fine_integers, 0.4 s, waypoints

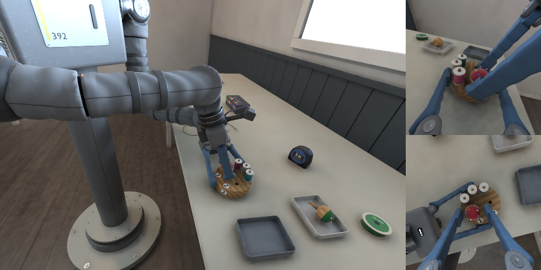R 608 111 57, 26 25 -93, 70 -72 0, 54. L 630 113 24, 82 -49 -31, -51 -86 0, 109. Camera 778 -276 415, -48 70 -53, 79 60 8
60848,11060,5679,-27466,-11135,-5099,5361,63035,11281,2438,22336,-6171,16187,10861

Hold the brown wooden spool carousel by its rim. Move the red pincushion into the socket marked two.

60838,11062,5666,-27465,-11125,-5117,2661,63005,11294,2412,22346,-6170,16173,9700
